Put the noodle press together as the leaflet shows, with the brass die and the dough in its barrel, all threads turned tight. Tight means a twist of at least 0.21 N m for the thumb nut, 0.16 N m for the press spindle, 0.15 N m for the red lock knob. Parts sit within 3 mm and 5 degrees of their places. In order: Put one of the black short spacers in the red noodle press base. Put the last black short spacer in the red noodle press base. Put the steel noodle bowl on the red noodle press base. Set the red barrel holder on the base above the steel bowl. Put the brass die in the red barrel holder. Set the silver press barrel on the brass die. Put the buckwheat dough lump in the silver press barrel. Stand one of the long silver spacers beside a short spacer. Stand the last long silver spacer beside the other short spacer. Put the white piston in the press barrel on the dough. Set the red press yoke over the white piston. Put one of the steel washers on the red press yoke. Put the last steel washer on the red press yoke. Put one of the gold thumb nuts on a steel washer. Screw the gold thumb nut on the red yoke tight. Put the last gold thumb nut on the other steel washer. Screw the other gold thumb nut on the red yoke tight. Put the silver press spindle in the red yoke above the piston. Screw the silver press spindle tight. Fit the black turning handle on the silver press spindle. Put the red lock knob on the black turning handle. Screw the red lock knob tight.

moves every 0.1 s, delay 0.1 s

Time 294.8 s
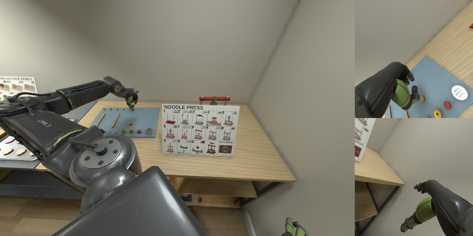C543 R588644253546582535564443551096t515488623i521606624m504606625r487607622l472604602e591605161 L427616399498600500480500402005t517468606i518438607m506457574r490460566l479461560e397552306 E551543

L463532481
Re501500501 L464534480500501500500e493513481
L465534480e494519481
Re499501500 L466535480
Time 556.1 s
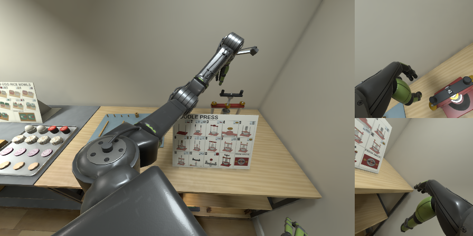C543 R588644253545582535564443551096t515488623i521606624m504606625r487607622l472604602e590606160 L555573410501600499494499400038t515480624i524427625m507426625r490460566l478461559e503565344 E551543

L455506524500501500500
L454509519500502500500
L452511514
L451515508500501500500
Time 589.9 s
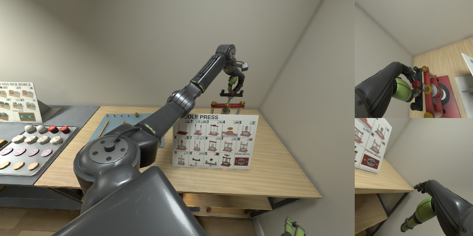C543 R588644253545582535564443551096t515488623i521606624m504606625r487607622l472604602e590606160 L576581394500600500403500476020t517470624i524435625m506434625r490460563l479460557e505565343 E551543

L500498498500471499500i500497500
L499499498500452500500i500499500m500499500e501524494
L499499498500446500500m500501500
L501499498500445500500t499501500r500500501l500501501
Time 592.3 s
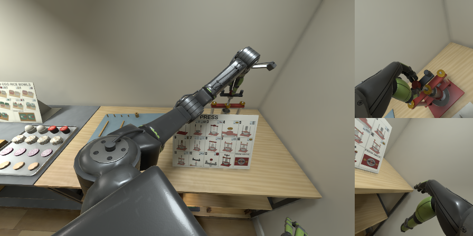C543 R588644253545582535564443551096t515488623i521606624m504606625r487607622l472604602e590606161 L577582394501600500497500400020t515470624i524435625m507434626r490460565l478461559e515568336 E551543

L499498498501495501500t500497500i500499500m500502499
L498498498500533501500t501491498i499502499m499505498r500500498l501500498
L496499499500551500500t501487496i499505498m499507496r500500497
L497499500500555499500t500491497m500506497l501500497
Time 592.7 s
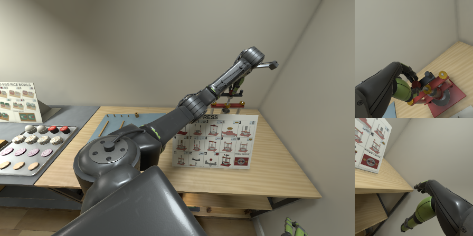C543 R587644253545582535564443551096t515488623i521606624m504606625r487607622l472604602e590606161 L577582394500600500469500405018t516467624i524436625m506434625r490460564l479461558e511572338 E551543

L498498500500555500500t499490497i499506499m500507498r500500497
L499498500500555500500t499488496i499506498r500500497l500500498
L499498500500553499500t499487496m500507497r500500497l500500498
L499498500500550499500t499486495i499507498m500508497r500500497l500500498
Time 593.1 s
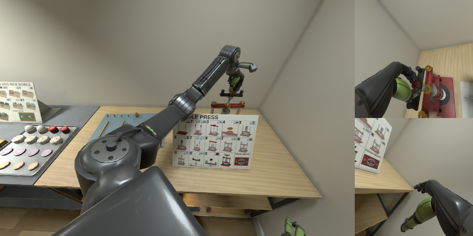C543 R588644253545582535564443551096t515488623i521606624m504606625r487607622l472604602e590606161 L576582394499600501409500458017t516468624i523437624m506435625r491460561l479461555e505570343 E551543

L500498500500534499500t499485495r500500497l500499498
hold
Lr499499498l500499498
L500498499
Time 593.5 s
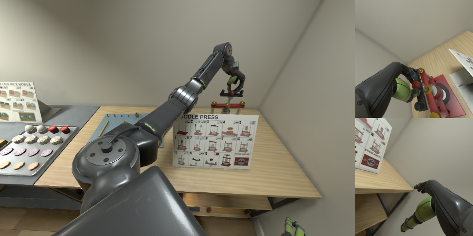C543 R588644253545582535564443551096t515488623i521606624m504606625r487607622l472604602e590606161 L577582394500600501401500487017t516468624i524437625m506435625r490459557l478459552e506563343 E551543

Lt498487496i499505499m500506498
L500498499499483500500t499494498i500502499m500502499
L500498499499463500500t500501500i500499500m500499500r501501501l500500501
L500499499500451500500t501503500i500497500m500497500
L500499499500446500500t501502500
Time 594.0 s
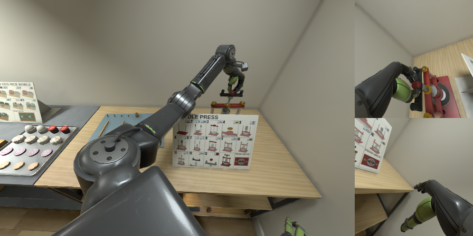C543 R588644253545582535564443551096t515488623i521606624m504606625r487607622l472604602e590606161 L576582394500600500417500444021t515471624i524435625m506434625r491460558l478459553e504571342 E551543

L500500498500445500500m500499500
L500499499500445500500t499500501i500499501m501501500r500500502l501501502
L500499499500445501500t499497501i500503501m501505500r499500508l501502507
L500499499500446501500i500504500m500505500
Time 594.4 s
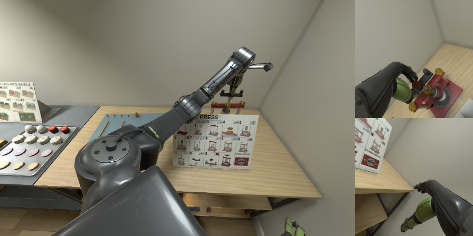C543 R588644253545582535564443551096t515488623i521606624m504606625r487607622l472604602e590606161 L577582395501600500495500400021t515471625i524435626m507435626r490461563l479461558e513570337 E551543

L500498498501471501500t500498499i500501499m500500499
L499498498500513501500t502491497i499502499m500502498r500499500l500499500e491504506
L497499499500543501500t502487496i499505498m500507497r500500497l500500497
L496498499500553500500t502485495i499507498m499509497r500500497
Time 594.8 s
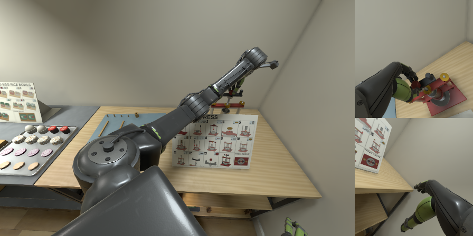C543 R587644253545582535564443551096t515488623i521606624m504606625r487607622l472604602e590606161 L576582394500600500481500402018t516468624i523436625m507434625r490460564l479461558e512570338 E551543

L498498500500555500500t500486496i499507498r500500497l501500497
L499498500500556500500i499508498r500500497l501499497
L499498500500555499500t499492498i499504499m500504499r500500499l500500499
L499498500499553499500t500499500i500499500m501500500r500500501l500500501
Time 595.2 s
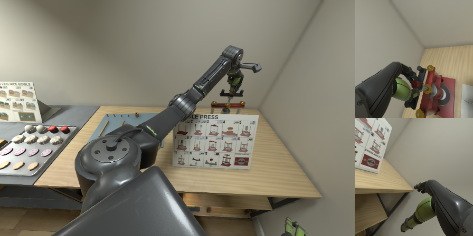C543 R588644253545582535564443551096t515488623i521606624m504606625r487607622l472604602e590606161 L576582394499600501415499448017t517468624i524437625m505435625r490460561l479460555e504571343 E551543

L499498500500539499500t500502500i500497500m501497500r500500502
L500498499500501499500i500497500
L500498498500468499500m500498500l500500501
L500499498500452500500i500499500m499500500
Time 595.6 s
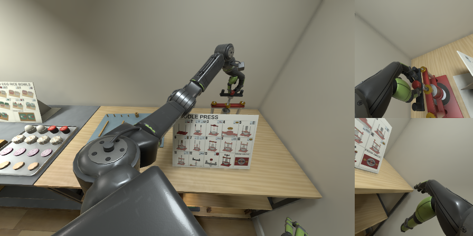C543 R588644253545582535564443551096t515488623i521606624m504606625r487607622l472604602e590606160 L576582395500600500415500448023t517471624i524433625m506432625r490460563l479461557e504570343 E551543

L500499498500446500500i500501500
L501499498500445500500i500501500
L501498498500445500500t498498500i500503500m501504500r500500503l500500503
L501498499500446501500t498501500i500504500
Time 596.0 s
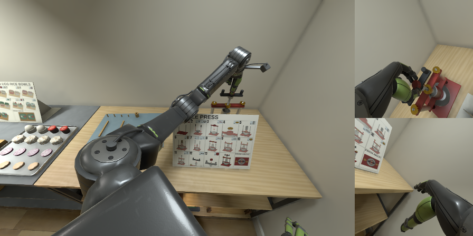C543 R588644253545582535564443551096t515488623i521606624m504606625r487607622l472604602e590606161 L577582395501600500481500402021t515471624i524435625m506434625r490460565l478461559e510571339 E551543

L500498499500449501500m501504500
L499498498501482501500t501495499i499500500m500501499
L498498498500524501500t502488497i499502499m499504498r500499498l501500497
L497499499499548500500t502483495i499506498m499508496r500500497
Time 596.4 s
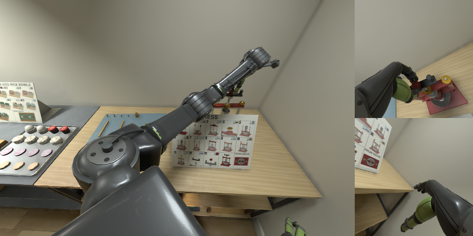C543 R587644253545582535564443551096t515488623i521606624m504606625r487607622l472604602e589606161 L576582395500600500495500400019t515469624i523436625m506434625r490460565l479461559e514568337 E551543

L497499499500555500500t501486496i499507498r500500497
L498498500500556500500t499486496i499508498m500508497r500500497l501500497
L499498500500555499500t499488496i499507498m500507498l500500498
L499498500500554499500t499494498i500503499m500503499r500500499l500500499
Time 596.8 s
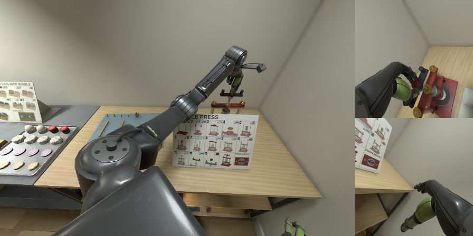C543 R588644253545582535564443551096t515488623i521606624m504606625r487607622l472604602e590606161 L577582394499600500423499436017t516468624i523437625m506435625r490460561l479461555e505572342 E551543

L499498500500552499500t501500500i500499500m500499500r500500502l500500502
Lt500502500i500497500m500497500
L500498499500489499500
L500498498500461500500
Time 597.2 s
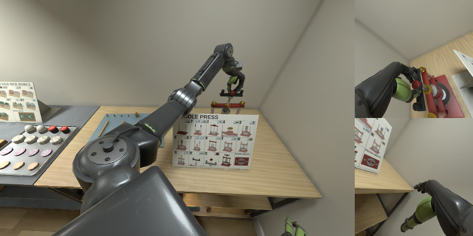C543 R588644253545582535564443551096t515488623i521606624m504606625r487607622l472604602e590606160 L576582395500600500406500467022t517471624i523434625m506433625r490460563l479461557e505568343 E551543

L500499498500450500500m500501500
L500498498500446500500m500501500
L501499498500445500500
L501498498500445500500t499498500i500503500m501504500r500500503l500500502
